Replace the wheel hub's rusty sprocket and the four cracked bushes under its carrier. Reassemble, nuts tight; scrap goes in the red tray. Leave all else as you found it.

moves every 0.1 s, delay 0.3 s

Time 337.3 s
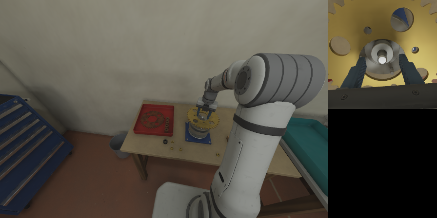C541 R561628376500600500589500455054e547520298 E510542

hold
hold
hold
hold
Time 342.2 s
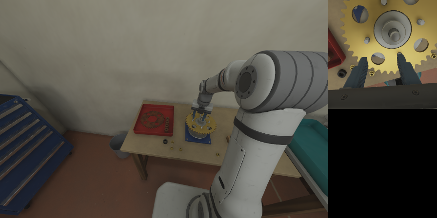C541 R552625370500600500592500462048e543517291 E510542

R458526474500494501500
R459526474500494501500
R461529474500494501500
R463533476500494500500
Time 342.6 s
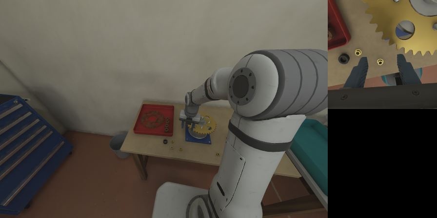C541 R531636357501600500596499471048e538516287 E510542

R469537480500494500500
R477539485500495501500
R487534492499497501500
R495525497499498501500
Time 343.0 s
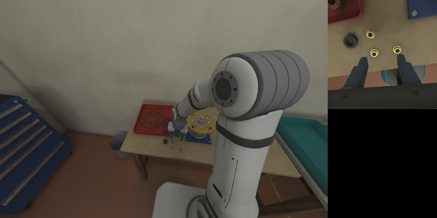C541 R517647347501600500598499479048e531517289 E510542

R498513499
hold
hold
hold
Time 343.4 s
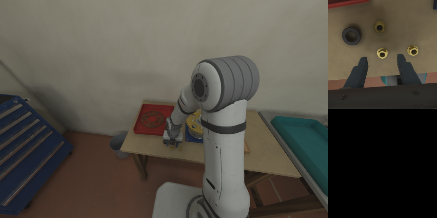C541 R510662343500600499599500484048e525522299 E510542

R501508501500500500480
R501516501500501500500
R500518501
R500513500
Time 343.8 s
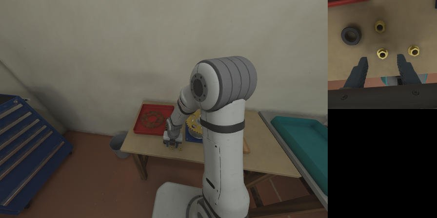C541 R510663343500600500599500484048e525522300 E510542

R500507500
hold
hold
hold
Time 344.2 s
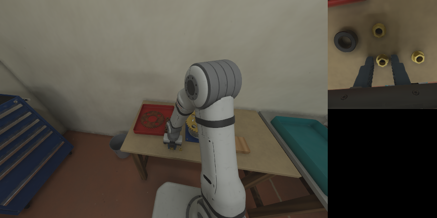C541 R510669343500600500599500483028e523526306 E510542

R500499500501500500472
hold
hold
hold
hold
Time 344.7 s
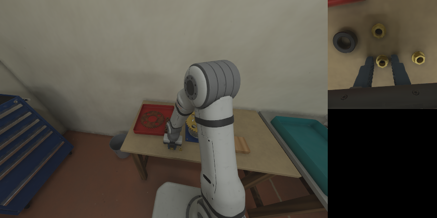C541 R510670343500600500599500484028e523526307 E510542

hold
hold
hold
R500490500500496500500
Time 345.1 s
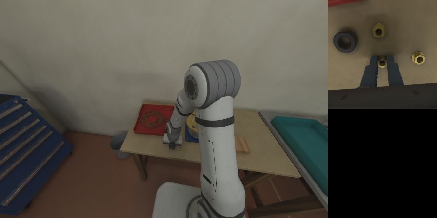C541 R510670343500600501599500484014e523526306 E510542

R501478501500489500500
R505466504500477500500
R510459508500466499500
R517457514500459499500
R523459519499457499500
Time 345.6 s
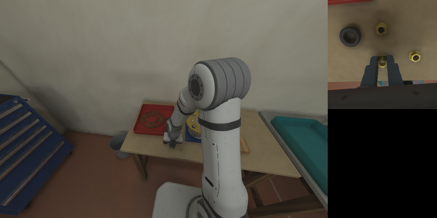C541 R511665343500600501600500491014e524524303 E510542

R528464524499457499500
R531469528500456499500
R534473529501456500500
R535476530500456500500
